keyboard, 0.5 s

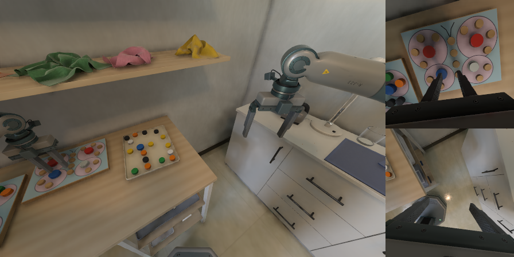R 277 344 373, 0 100 0, 100 0 -1, 128. L -623 520 335, 0 100 0, 90 0 44, 47. Base. Camera 585, 0 65 76, 100 0 0

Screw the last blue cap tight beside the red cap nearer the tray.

L> d99 w53 q42 z3
